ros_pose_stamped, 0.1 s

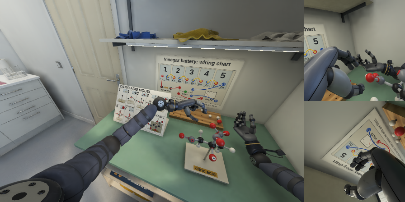R 727 -297 215, 36 26 89, 88 23 -42, 41, tips 15 19 125, 23 75 126, 6 75 126, -10 40 66, -21 39 60. L 602 -52 236, 1 -77 -64, -60 51 -62, 41, tips 15 -18 125, 24 -75 125, 7 -75 125, -10 -40 66, -21 -39 59. Base. Head 22 33. Camera 133 33 591, 78 31 -55, 37 -93 0
right_pose: {position: {x: 0.7273, y: -0.2972, z: 0.2147}, orientation: {x: -0.219, y: 0.070, z: -0.581, w: 0.781}}
right_gripper: {position: 0.0414}
right_thumb: {thumb_x: 0.0152, thumb_y: 0.0187, thumb_z: 0.1246}
right_index: {index_x: 0.0233, index_y: 0.0751, index_z: 0.1255}
right_middle: {middle_x: 0.0062, middle_y: 0.0751, middle_z: 0.1256}
right_ring: {ring_x: -0.0099, ring_y: 0.0402, ring_z: 0.0665}
right_little: {little_x: -0.0213, little_y: 0.0390, little_z: 0.0599}
left_pose: {position: {x: 0.6017, y: -0.0517, z: 0.2360}, orientation: {x: 0.288, y: -0.859, z: 0.403, w: 0.128}}
left_gripper: {position: 0.0413}
left_thumb: {thumb_x: 0.0151, thumb_y: -0.0184, thumb_z: 0.1246}
left_index: {index_x: 0.0240, index_y: -0.0747, index_z: 0.1255}
left_middle: {middle_x: 0.0066, middle_y: -0.0748, middle_z: 0.1252}
left_ring: {ring_x: -0.0096, ring_y: -0.0402, ring_z: 0.0658}
left_little: {little_x: -0.0209, little_y: -0.0394, little_z: 0.0595}
base: {forward: 0.0000, left: 0.0000, turn_left: 0.000}
head: {pan: 0.382, tilt: 0.580}

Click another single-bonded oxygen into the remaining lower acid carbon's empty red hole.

right_pose: {position: {x: 0.7455, y: -0.3052, z: 0.2235}, orientation: {x: -0.143, y: 0.177, z: -0.569, w: 0.791}}
right_gripper: {position: 0.0412}
right_thumb: {thumb_x: 0.0154, thumb_y: 0.0187, thumb_z: 0.1246}
right_index: {index_x: 0.0233, index_y: 0.0752, index_z: 0.1255}
right_middle: {middle_x: 0.0061, middle_y: 0.0752, middle_z: 0.1256}
right_ring: {ring_x: -0.0099, ring_y: 0.0402, ring_z: 0.0666}
right_little: {little_x: -0.0215, little_y: 0.0389, little_z: 0.0592}
left_pose: {position: {x: 0.6012, y: -0.0498, z: 0.2377}, orientation: {x: 0.287, y: -0.861, z: 0.401, w: 0.123}}
left_gripper: {position: 0.0410}
left_thumb: {thumb_x: 0.0150, thumb_y: -0.0187, thumb_z: 0.1246}
left_index: {index_x: 0.0241, index_y: -0.0749, index_z: 0.1252}
left_middle: {middle_x: 0.0066, middle_y: -0.0749, middle_z: 0.1252}
left_little: {little_x: -0.0206, little_y: -0.0394, little_z: 0.0596}
head: {pan: 0.380, tilt: 0.580}
